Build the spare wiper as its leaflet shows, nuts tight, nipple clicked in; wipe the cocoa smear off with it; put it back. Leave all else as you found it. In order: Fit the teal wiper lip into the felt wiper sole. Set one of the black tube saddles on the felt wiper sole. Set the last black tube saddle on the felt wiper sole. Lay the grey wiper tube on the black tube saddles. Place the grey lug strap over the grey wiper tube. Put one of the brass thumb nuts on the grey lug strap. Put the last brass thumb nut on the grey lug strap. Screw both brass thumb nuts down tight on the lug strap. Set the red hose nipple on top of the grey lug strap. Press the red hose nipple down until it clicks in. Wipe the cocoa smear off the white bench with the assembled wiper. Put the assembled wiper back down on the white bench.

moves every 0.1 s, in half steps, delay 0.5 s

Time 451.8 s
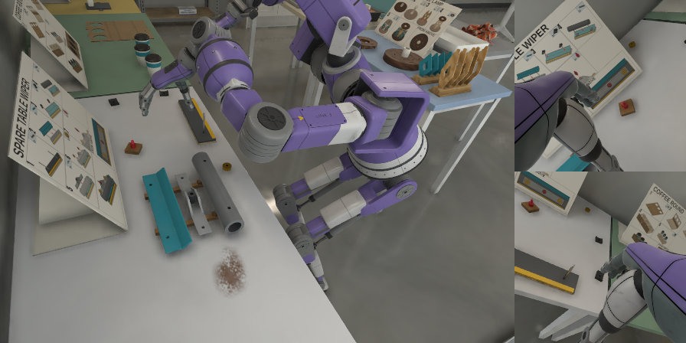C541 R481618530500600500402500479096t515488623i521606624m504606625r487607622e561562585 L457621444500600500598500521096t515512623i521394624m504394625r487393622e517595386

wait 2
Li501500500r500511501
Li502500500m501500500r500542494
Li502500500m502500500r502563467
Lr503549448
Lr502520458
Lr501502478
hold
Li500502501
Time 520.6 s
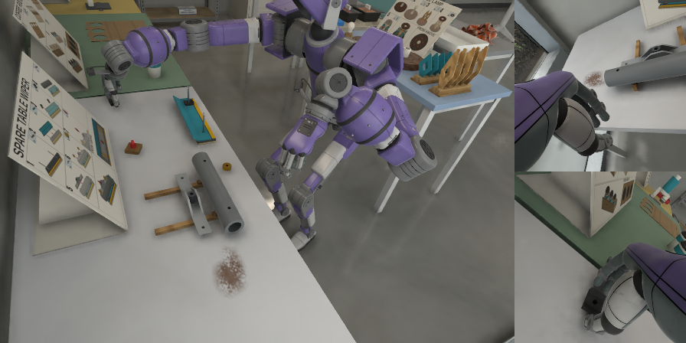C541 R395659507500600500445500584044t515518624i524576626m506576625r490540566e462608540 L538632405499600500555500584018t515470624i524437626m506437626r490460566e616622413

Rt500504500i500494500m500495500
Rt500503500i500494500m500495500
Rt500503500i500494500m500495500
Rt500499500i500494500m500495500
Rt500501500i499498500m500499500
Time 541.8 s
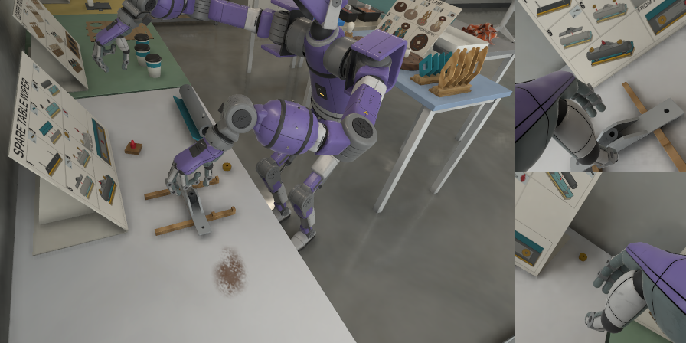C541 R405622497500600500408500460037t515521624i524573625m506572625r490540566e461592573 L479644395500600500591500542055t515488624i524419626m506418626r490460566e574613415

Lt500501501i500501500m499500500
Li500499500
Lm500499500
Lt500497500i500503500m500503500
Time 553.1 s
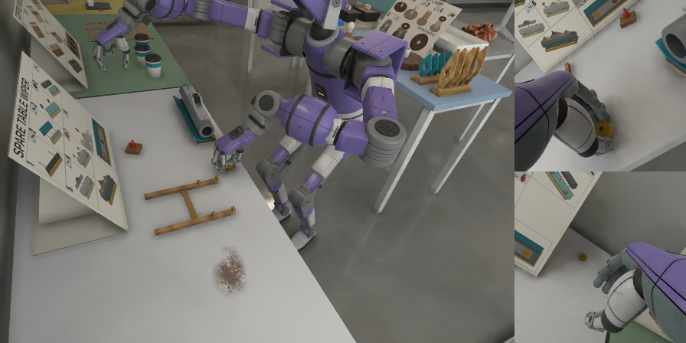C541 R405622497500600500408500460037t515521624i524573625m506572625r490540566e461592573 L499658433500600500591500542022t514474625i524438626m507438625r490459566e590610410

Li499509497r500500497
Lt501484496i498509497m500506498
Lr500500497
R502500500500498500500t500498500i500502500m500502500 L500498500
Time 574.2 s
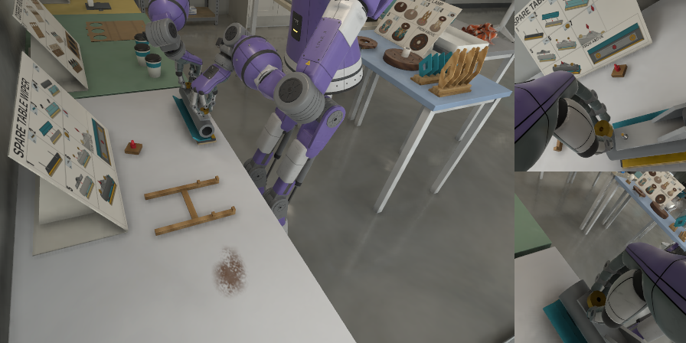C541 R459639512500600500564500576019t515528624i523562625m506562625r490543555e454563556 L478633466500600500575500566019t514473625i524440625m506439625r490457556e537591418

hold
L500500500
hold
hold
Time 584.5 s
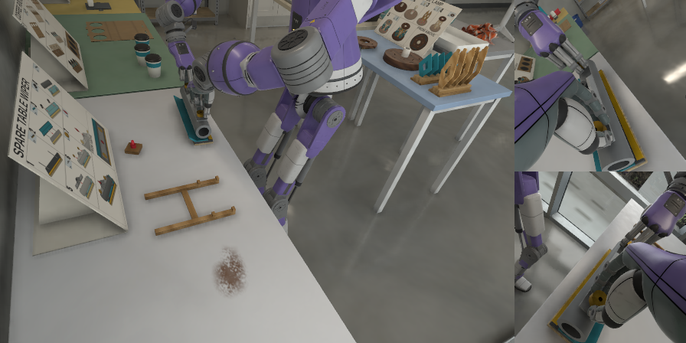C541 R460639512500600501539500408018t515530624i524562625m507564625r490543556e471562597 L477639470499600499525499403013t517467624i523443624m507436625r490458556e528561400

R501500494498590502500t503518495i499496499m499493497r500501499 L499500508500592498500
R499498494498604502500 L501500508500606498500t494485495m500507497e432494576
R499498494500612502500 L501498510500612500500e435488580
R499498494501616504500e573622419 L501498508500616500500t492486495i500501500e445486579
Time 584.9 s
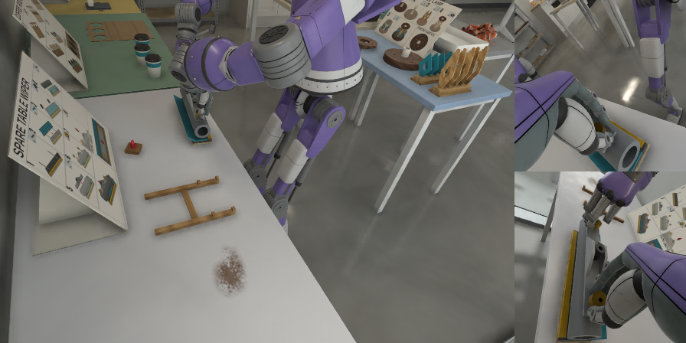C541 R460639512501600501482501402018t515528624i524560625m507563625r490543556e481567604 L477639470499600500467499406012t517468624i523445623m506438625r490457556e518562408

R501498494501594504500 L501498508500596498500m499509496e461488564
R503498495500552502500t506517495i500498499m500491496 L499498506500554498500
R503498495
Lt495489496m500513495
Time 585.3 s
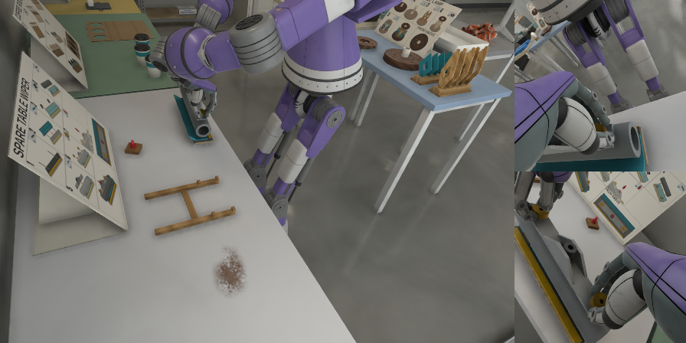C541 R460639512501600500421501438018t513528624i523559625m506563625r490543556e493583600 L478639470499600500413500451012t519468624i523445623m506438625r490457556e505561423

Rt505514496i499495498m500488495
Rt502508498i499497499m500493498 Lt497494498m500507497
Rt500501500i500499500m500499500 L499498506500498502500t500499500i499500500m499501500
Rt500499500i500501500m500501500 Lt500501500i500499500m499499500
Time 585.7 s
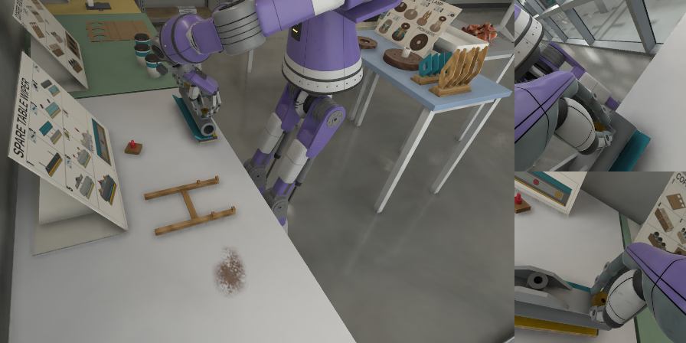C541 R459639512500600500401500488017t514531624i523560625m506565625r490544555e501596589 L478639470501600501400501504011t516466623i523445623m506435625r490457556e500560431

Rt500499500i500502500m500502500 Lt500501500i500498500m499499500
Rt500498499i500503500m500501499 L499500506500502500500t499502500i501497500m500498500
R501500504t500497500i500504500m500502499 L497500510t499503500i500497500m500498500
R501500508t500492500i500510500m500507499r500498503 L498498512t499510500i500488501m500493499r500501503
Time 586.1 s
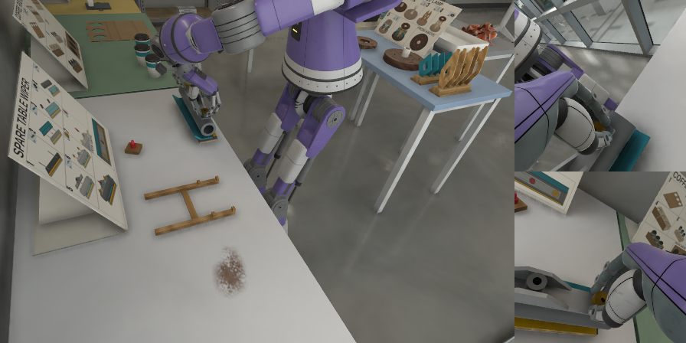C541 R459639512500600500401500488017t514531624i523561625m506566626r490544555e501596589 L478639470501600500400501504012t516467624i523445623m507434626r490457556e500560431

R501500510t501491501i500510501m500508500r500499505 L497498510t499512500i501483501m500490499r500502506
Rm501504500r500499505 L499500506i500483501m500494499r500503507
Ri500503500m501500500r500499506 Li500494501m501500500r500501506
R500500500r500499505 L500500500r500500504
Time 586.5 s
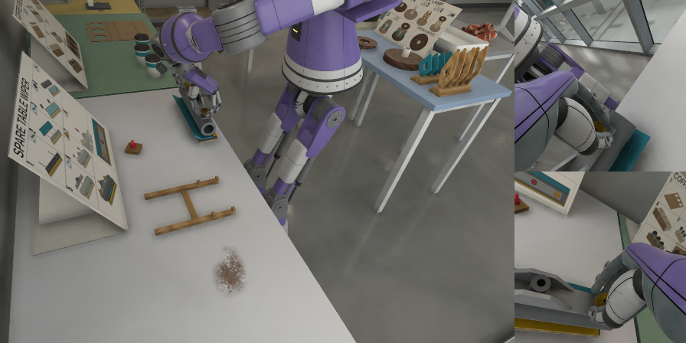C541 R460639511500600500401500488022t514529624i523563625m506569626r490544555e501596589 L478639471500600500400500504017t516469624i523442623m506431626r490457556e500560432

Rr500499504
Lt500500501i500501500m500501500
R499502504m500499500 L500500502t500498501r500500501
R495502511 L503500508500498500500t501493499i500503499m499503499r500500499
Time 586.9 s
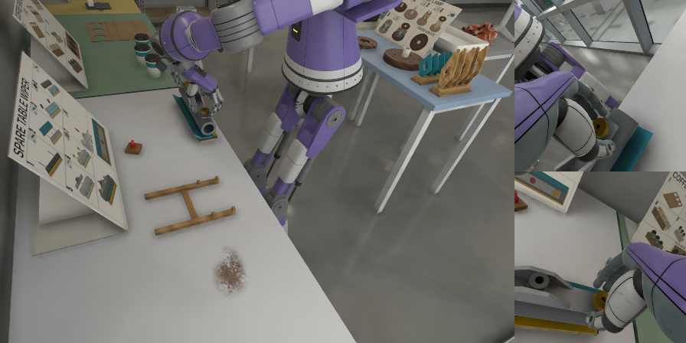C541 R460639513500600500401500488039t515520624i523573626m506576625r490542561e501595590 L477639473500600500400500504042t515480624i524424625m506423625r490460562e499560433

R493502511500478500500 L505500509500476500500t500499500i500501500m500501500r500500501
R495500507500434498500 L503500504500432500500t500502500
R498500502500400498500 L500500500500400500500e539510434
R500500500498386498500 L500500498500386500500
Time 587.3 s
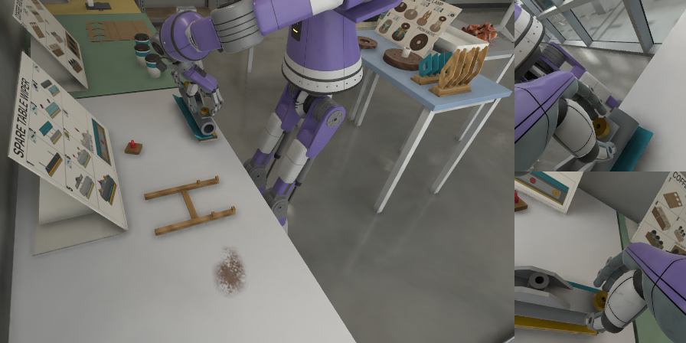C541 R460639513500600500401500488040t515519624i523574625m507575625r490541566e501595591 L477639473500600500400500504041t515481624i523425625m507425625r490459565e499560433

R500500500498390498500 L502500498502390500500e559506421
R498496502498404500500 L502500498502404500500
R498498502498418498500 L500500498502416500500
R496500503498420498500 L500500500502420500500
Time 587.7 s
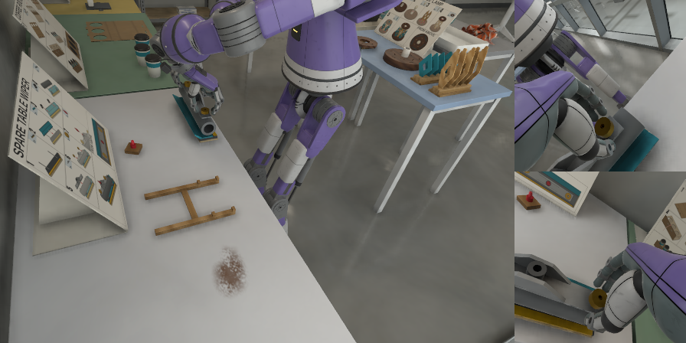C541 R459639515500600501410501457040t515519624i523574625m507574625r490541566e495583601 L478639475500600500404500471038t515479624i523426625m507427625r490459566e504562425

R496498501498422500500 L500498500500422502500e549492451
R498498498500426500500 L502500500500426502500
R500498498500424498500 L502500498500424500500
R500498498500420498500 L502500500502422500500e546502471
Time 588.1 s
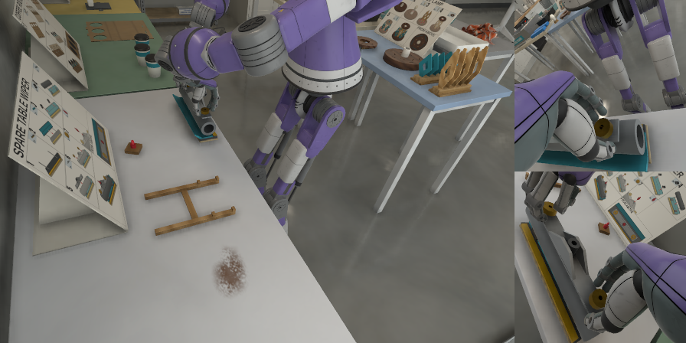C541 R459639515500600501464501407040t515519624i523574625m507574625r490541566e483566606 L478639474500600499451500413039t515480624i523426625m507427625r490459566e516563411

R500500498500418498500 L503500504502422502500e564540481
R500500498500416498500e464518443 L503500504500418500500e582578496
R500500498500414500500 L502500500500412500500
R498500498500406502500 L500500498500404502500
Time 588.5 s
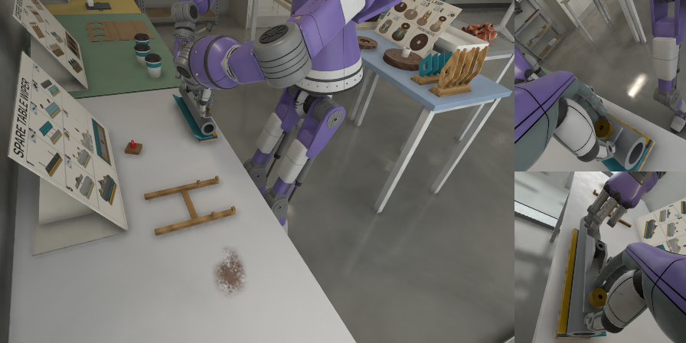C541 R459639515499600501521501402040t515519624i523574625m507574625r490541566e476565601 L478639474500600499507499400039t515480624i523426625m507427625r490459566e525561402

R500502500502396500500 L498502498498396502500
R500500500502386500500e457502409 L498502500498386500500
R500500498502384502500 L498500500498382500500
R498500498503382504500 L500500500498380500500
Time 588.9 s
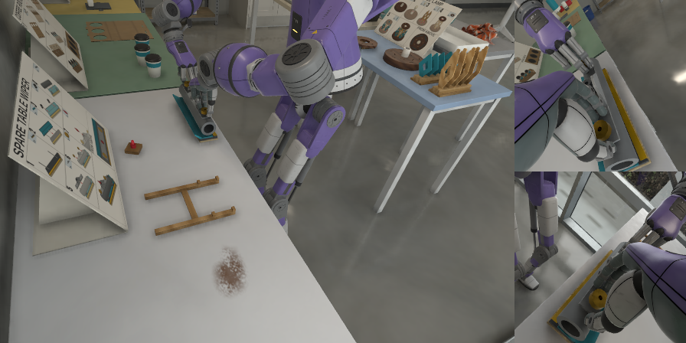C541 R459639515500600499574500432040t515519624i523574625m507574625r490541566e468569589 L479639475501600500562499422039t515480624i523426625m507427625r490459566e540574400

R500500500502384502500e476490429 L502502500498382500500e488572617
R500500500502392502500e473474439 L502502502496392501500
R498500498502430502500 L502500502496430499500
R498500498502474502500 L502502502498472498500
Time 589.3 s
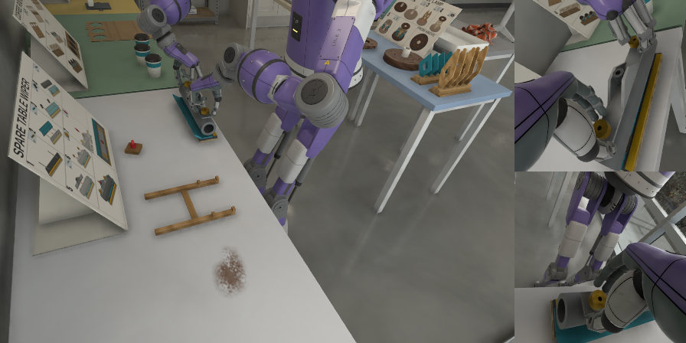C541 R459639515500600499600500504040t515519624i523574625m507574625r490541566e460570572 L478639475501600501599499488039t515480624i523426625m507427625r490459566e549592414

hold
L502502502
hold
hold
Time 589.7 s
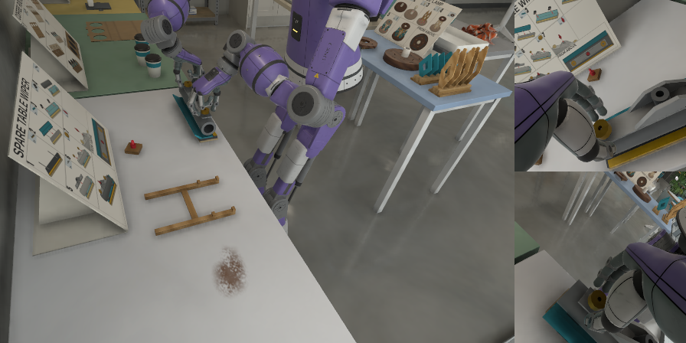C541 R459639515500600499566500575040t515519624i523574625m507574625r490541566e456567560 L478639475499600501577500564039t515480624i523426625m507427625r490459566e546604434

R500500502t500506500i500495500m500495500e498492498 Lt500495500i500505500m500505500
R502500502500498500500t500512500i500490500m500489500e495488497 L502500498t500489500i500511500m500511500
Rt500512500i500489500m500488500e493488497 Lt500488500i500512500m500512500
R502500500500500500500t500502500i500499500m500499500 Lt500498500i500501500m500501500
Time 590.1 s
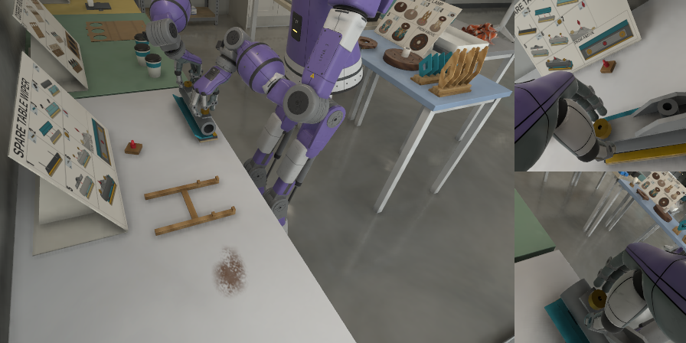C541 R459639514500600500562500578040t515519624i523574625m507574625r490541566e456567559 L478639475500600500573500568039t515480624i523426625m507427625r490459566e546604436

R500500500t501506498i500499499m500499498r500500499 Lt501496498i500500499m499500498r500500498
Rt501513495i499497498m499495497r500500497 Lt501490496i499502498m499503497r500500497
Rt501516494i499494498m499493497 Lt501487496i499505498m500506498r500500497
R500500500500508500500t501514496r500500497 L500500500500508500500t501489497r500500497
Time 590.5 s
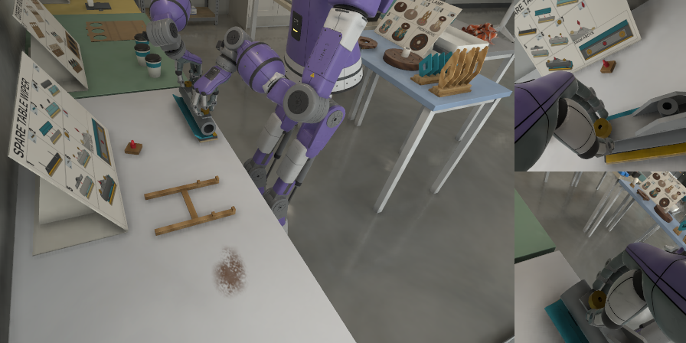C541 R459639515500600500562500579022t515528625i523565625m507565626r490541566e455565559 L478639474500600500573500568022t515472625i524436626m507435626r490459566e546604435

R500498500500548500500i500494499m500492498r500500497e503498520 L500500500500548500500t501489497i499507498m500506498r500500497
R500498502500592500500 L500500500500592498500t501488497m500507498r500500497
R500500500500612500500i499493498m500491497r500501497 L500500500500612498500t500487497i499507499r500500497e514436385
R500500500498616500500t501515496m500491497 L500500500502618500500r500499497
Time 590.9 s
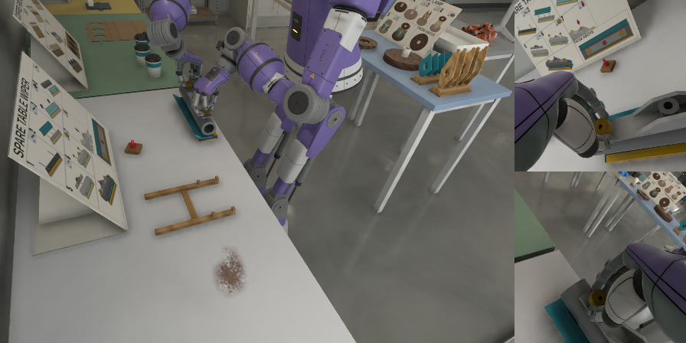C541 R459639515500600500562500578019t515531623i523565624m506565624r490541563e455565559 L478639474500600500573500568020t515470623i523435625m506435624r490459564e546604435

R500500500498614500500 L502500500502616500500
R500500500498614500500r500501497 L502500500502614500500e474410419
R498500500498604500500 L502500500502606500500r500499498
R498500502498594500500 L500500498504596497500
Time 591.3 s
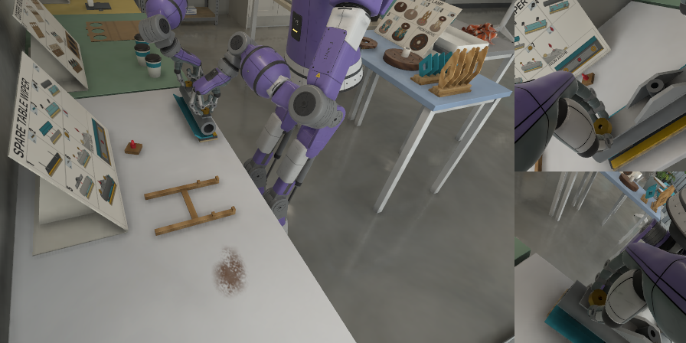C541 R459639515500600501595500532019t515531624i524564625m506565625r490541560e457565567 L478639474501600499598500518019t516470624i523436625m506436624r490459560e548596419

R500500502500590500500 L498500498502590498500
R500500502500586500500 L498500498502586500500
R500500502498582500500 L497500496502582500500
R500500502498580500500 L496500499500580500500
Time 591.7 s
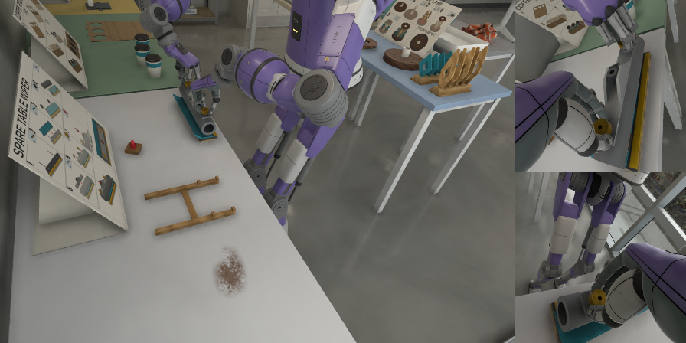C541 R459639515500600501587501451019t515530624i524564624m506564625r490542556e464565585 L479639474500600498579499439019t515470624i523436625m506436625r490458557e543578402

R500500502500576500500 L498500500500578500500
R502500500500574500500e533502530 L498500500500576498500
R502500500500574500500e546526528 L498500500500576498500
R502500500500576500500e552542523 L500500500500578500500
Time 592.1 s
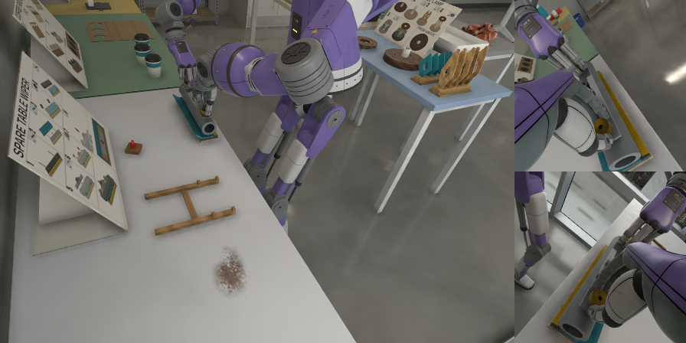C541 R459639515500600501540501408019t515531624i524564624m506565625r490542556e471561598 L479639474499600500526500403019t516469624i523436625m506436625r490458556e530565400

R502500500500580502500 L500500502500582500500t499487496i499507498r500499500
R500500500500592502500 L500500502498592500500e436490564
R498500498500606502500 L498500500498604500500
R498500498500618502500 L498500500498616500500
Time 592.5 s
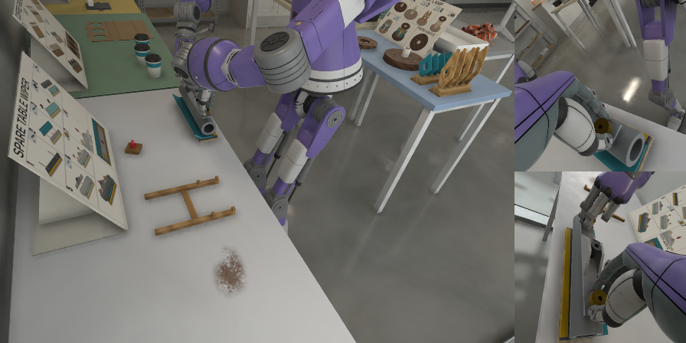C541 R459639515501600500485501401019t514531624i524564624m506565625r490542556e479562605 L478639474500600500470500405019t516469624i523436625m506436625r490458556e520566408

R500500500502618502500 L500500502498616500500e445482579
R500500500502586502500 L500500502498582500500
R502500500502536502500t503515495i499494499r500501500 L498498500498534500500
hold
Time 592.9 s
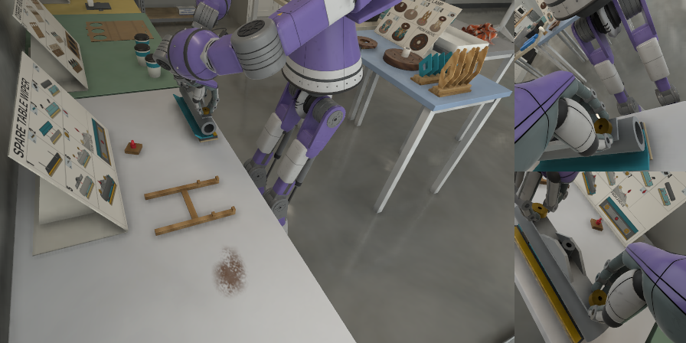C541 R459639515501600500426501432019t514531624i524563624m506565625r490542556e489575605 L478639474499600501416500445019t515470624i524436625m506436625r490457556e508564421

hold
L500500500
Rt502514496 Lt499488496m500506498
Rt501506498i499497499m500496498 Lt499495498i500503499m500503499
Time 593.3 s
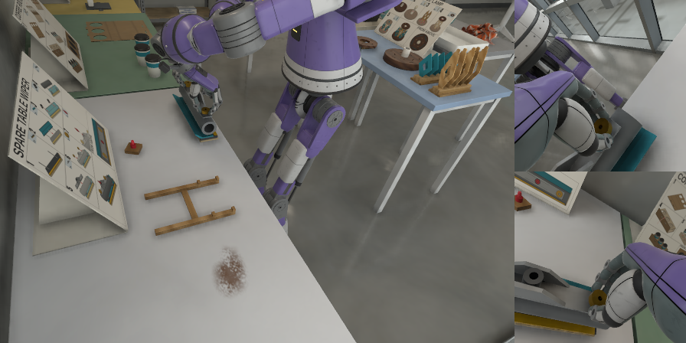C541 R459639515500600499401500486019t514531624i524564624m506565625r490543556e498592594 L478639474500600501400500501019t515470624i524436625m506436625r490457556e500562432

R500500500t500499500i500501500m500501500 Lt500501500i500499500m500499500
Rt500499500
R500500500500498500500t500499500i500502500m500502500 L500500500500498500500t500501500i500498500m500498500
R500500502500466500500t500498500i500502500m500502500 L500500502500466500500t500502500i500498500m500498500
R500500502500420500500t500497500i500504500m500504500 L500500502500420500500t500504500i500496500m500496500
R500498502500390500500t500492500i500507500m500507500r500498504 L502500502500392500500t500508500i500493500m500493500r500502504e546512429
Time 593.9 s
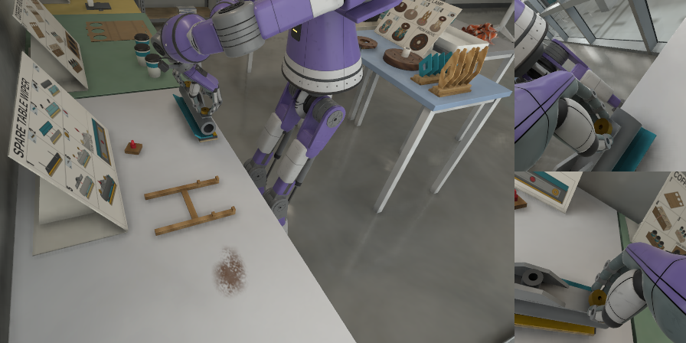C541 R459639515500600500401500486021t515529624i524565625m506566625r490543556e498592593 L478639474500600500400500501022t515471624i524435625m506435625r490457556e500562432

R500500502500384498500r500497506 L500500500500386500500r500501505
R499500504500398498500i500504500m500503500r500497507 L500500498502398500500r500501505
R497498505498414498500r500499505 L502500498502412500500r500501505e558506437
R498498502498420498500r500500504 L502500498502418500500r500501504
R496498503498422500500 L500498500500422500500r500501503
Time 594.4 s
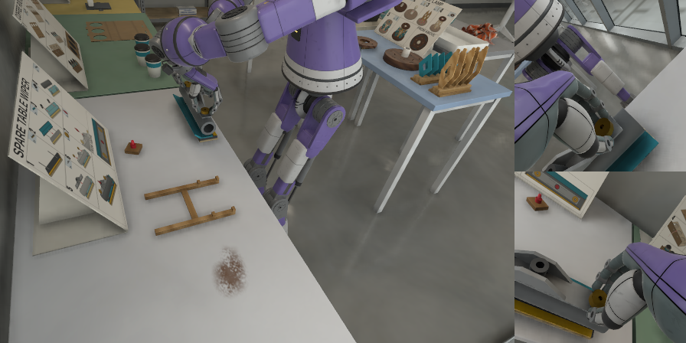C541 R459639515500600501414500449028t515526624i524568625m506569625r490543556e492578603 L478639475500600500407500463029t515474624i524431625m506431625r490457556e506564423

R496498501500426500500 L500500500500428502500r500501502
R498498500500428500500 L502500500502428502500e545492461
R500500498500424498500 L502500500502424500500e552504466
R500500498500416498500 L502500502500418500500e572540480
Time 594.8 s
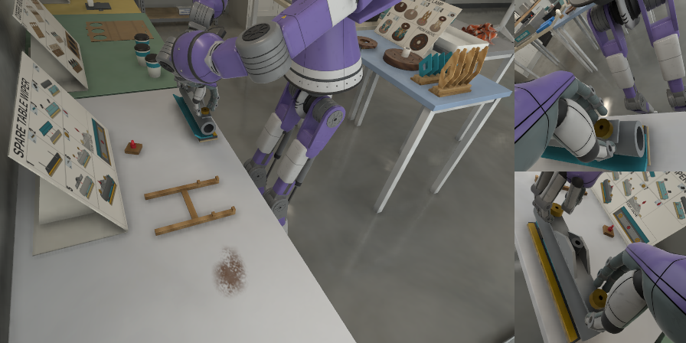C541 R459639516500600501477501403039t515520624i524573625m506574625r490540565e481564606 L478639475500600499463500407039t515480624i524426625m506426625r490459564e518565410

R500498498500408498500 L503500504500412500500e593578499
R500498498500402500500 L502500500500404502500e595590515
R500500498500400500500e457518425 L501502496500400502500
R498502500502396500500 L500502498498394502500
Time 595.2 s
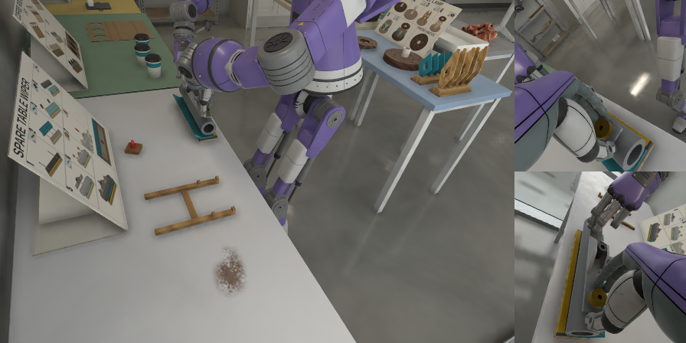C541 R459639516499600501525501403039t515520624i524573625m506574625r490540566e475563600 L478639474500600499510499401039t515480624i524426625m506426625r490460566e528565402

R498500500502392500500 L498500500498388500500
R500500500502386500500e461498411 L498500502498384500500
R498500500502384502500 L498498500498384502500
R498500498503382504500 L500500500498382500500
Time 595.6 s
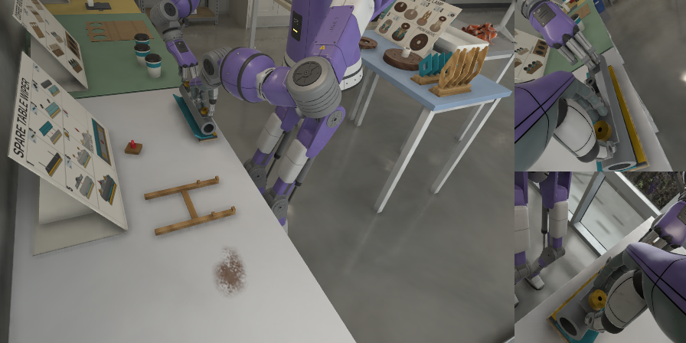C541 R459639515499600499581500442039t515520624i524573625m506574625r490540566e466568587 L479639475501600500571500429039t515480624i524426625m506426625r490460566e546582404

R500500498502386502500e477484435 L502502500498384498500e482556628
R498500500502418502500e479474452 L503500504496416499500
R498500500502464502500 L503500504496464499500
hold
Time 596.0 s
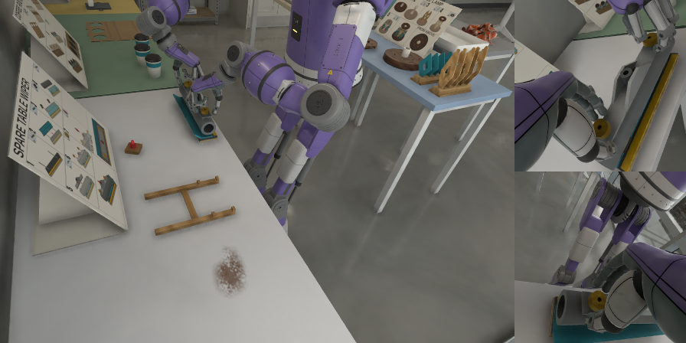C541 R459639515500600499598500520039t515520624i524573625m506574625r490540566e459569569 L478639475500600501600500504039t515480624i524426625m506426625r490460566e553599422

hold
Rt500501500m500499500 L500500498i500501500m500501500
R500500502t500506500i500494500m500493500 L498500498500498500500t500494500i500507500m500506500
Rt500512500i500489500m500488500 Lt500489500i500512500m500512500
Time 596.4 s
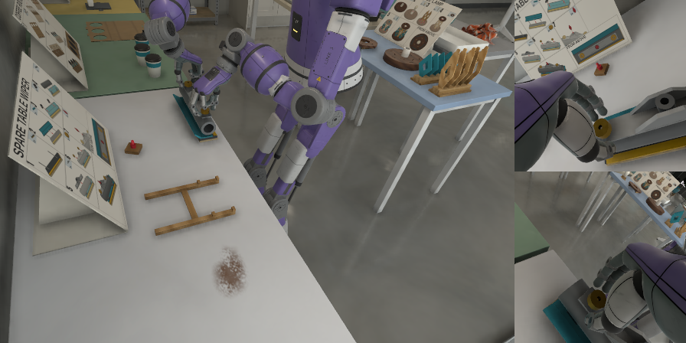C541 R459639515500600499563500577039t515520624i524573625m506574625r490540566e455565560 L478639475500600501575500567039t515480624i524426625m506426625r490460566e551607440

Rt500511500i500489500m500489500 L500500500500500500500t500489500i500511500m500512500
Rt500502500i500499500m500499500 Lt500492500i500506500m500505500
R500500500500498500500t501506498i499500499m500498498r500500499 Lt500500499i499501499m500501499
Rt502513496i499497499m500495497r500500497 Lt500493498i499504499m500504498r500500498
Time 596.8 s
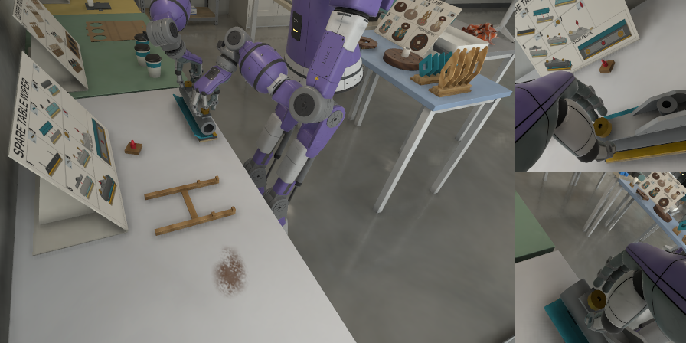C541 R459639515500600500563500578035t515522624i524572625m506572625r490540566e455565560 L478639475500600500574500568036t515479624i524429625m506428625r490460566e551607441

R500500500500508500500t502515495i499495498m499493496 L502502500500508500500t501487496i499507498m499508497r500500497
R500500500500550500500t501515496i499493498m499491497r500500497 L500500500500548500500t501490497i499505498m500506497r500500497
R500500500500592500500t501512497i499494499m500492498r500500497 L500500500500592500500t501489497i499506498m500507498r500500497e516464397
R500500500500612500500t501509498i499495499m500493498 L500500498500612500500t500487497m500507498r500500497
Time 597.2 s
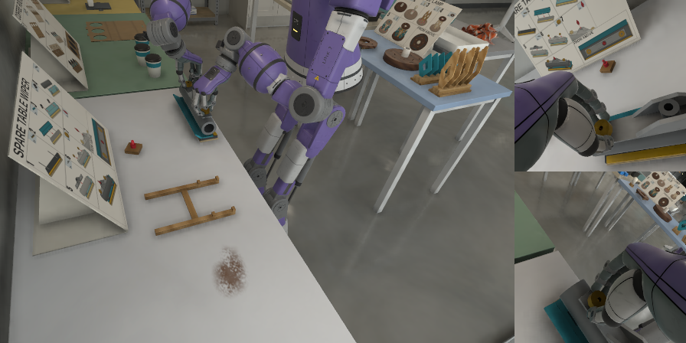C541 R459639515500600500563500578022t515528625i524565625m506565626r490540566e455565560 L478639475500600500574500568021t515472625i524437626m506435626r490460566e551607441

R500500500500614500500t501511497i499494499m500493498r500501497e519498574 L502500498500616500500t499485496i499507498r500500497
R500500502500614500500t501514496i499493498m500492497 L502500500502616500500t499484495i499508498m500508497r500499497
R498500502500614500500r500501497 L502500498502616500500r500499497
R498500502498608500500 L500500498502608500500e452410430
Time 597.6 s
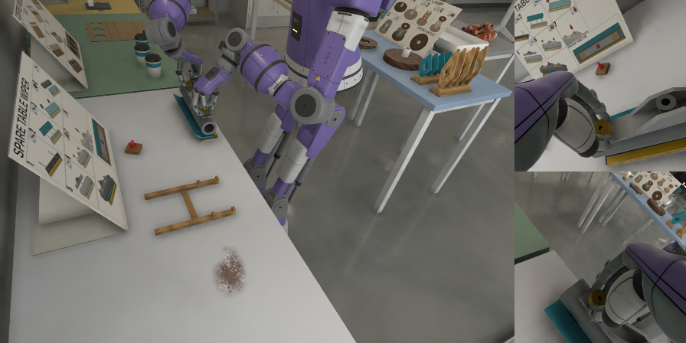C541 R459639515500600500580500560019t515531624i523564625m506564625r490540562e457566564 L478639475500600500588500547019t516471624i524438625m506436625r490460563e553603430

R500500502498602500500r500501498 L500500498502602500500r500499498
R500500502498594500500 L497500496502594498500
R500500502498592500500e533472564 L497500496502592498500
R500500502500592502500 L497500496502592500500t499485496r500499499
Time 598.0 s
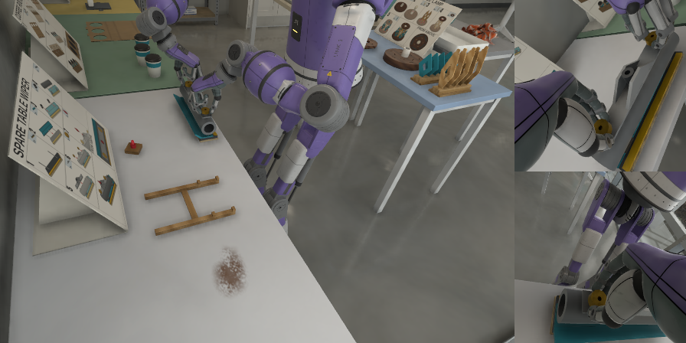C541 R459639515500600501598500479019t514530624i524564625m506564625r490541559e462566581 L478639475500600499593499464018t516470624i524439625m506437625r490459559e550588408

R500500502500584502500e535486546 L498500498502586500500
R502500502498580500500e544504540 L498500498500582498500
R502500502498576500500e549522531 L498500500500578498500
R504500499500576502500e556540526 L498500500500580498500
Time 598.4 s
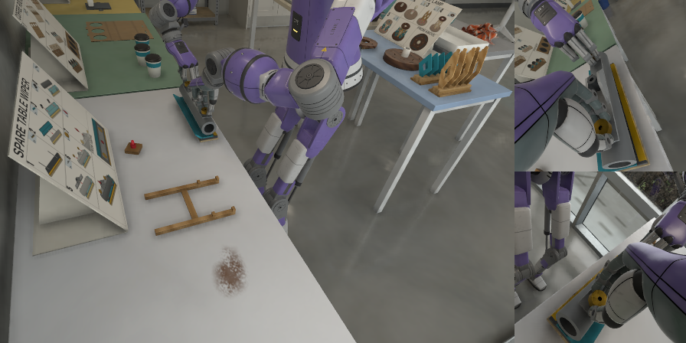C541 R459639515500600501557500417019t514530624i524564625m506564625r490542556e470562596 L479639475500600499544499410018t516470624i524439625m507436625r490458556e536573401

R502500500500578502500e559552516 L500500500500578500500
R502500500500584502500 L498500500500584500500
R500500500500598502500 L498500502498598500500
R498500498500610502500t503514496r500501499 L498500502498610500500
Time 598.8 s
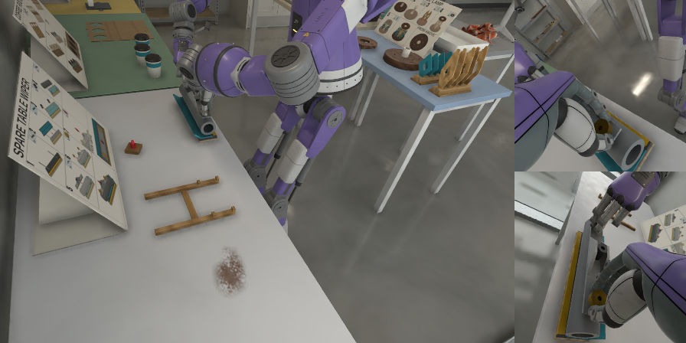C541 R459639515501600500497501400019t514531624i524564625m506564625r490542556e479562605 L478639474499600500483500402018t516470624i524439625m507436625r490457556e524570408

R498500498501616504500 L499500504498614500500e436472576
R500498500503604504500 L500498502498602500500t499484495i498506498
R502498500502562502500 L500498502500560500500
L498500500500520500500t498485495
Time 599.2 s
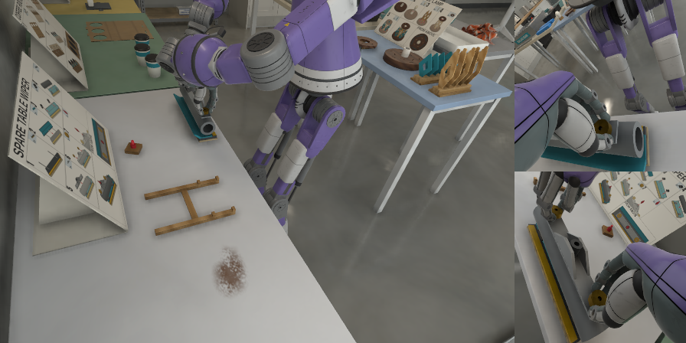C541 R460639515501600500441501420019t514530624i524564625m506564625r490542556e491575606 L478639474500600501428500430018t516470624i524439625m507437625r490457556e511569420

L498500500t498487496i499506498m499507497
L500498502498500500500t498490497i499505499m499506498
R502500500500500500500
hold
